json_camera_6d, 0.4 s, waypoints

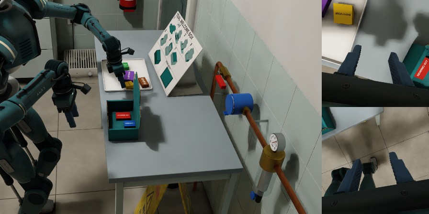R -310 42 1434, 14 79 60, 1 60 -80, 50. L -186 -119 1907, 16 74 65, 32 58 -75, 51. Base. Camera 1948, 7 -79 -60
{"right": {"position": [-0.310, 0.042, 1.434], "rotation": [0.990, -0.115, -0.077, 0.008, 0.603, -0.797], "gripper": 0.050}, "left": {"position": [-0.186, -0.119, 1.907], "rotation": [0.933, -0.331, 0.142, 0.321, 0.585, -0.745], "gripper": 0.051}, "base": [0.000, 0.000, 0.000]}

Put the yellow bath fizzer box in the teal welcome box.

{"right": {"position": [-0.310, 0.043, 1.434], "rotation": [0.990, -0.115, -0.077, 0.008, 0.603, -0.798], "gripper": 0.050}, "left": {"position": [-0.183, -0.157, 1.981], "rotation": [0.909, -0.346, 0.233, 0.402, 0.579, -0.709], "gripper": 0.051}, "base": [0.000, 0.000, 0.000]}
